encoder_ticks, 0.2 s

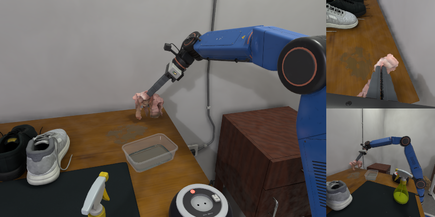R joints 81 22 81 -138 -62 -77, 556 -868 144, 63 -22 -74, -34 -94 -1, 3. Camera 772 84 562, -25 -86 -45, -96 27 1
2974,2299,2965,481,1345,1173,3

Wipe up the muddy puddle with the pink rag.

2974,2299,2966,481,1345,1173,5
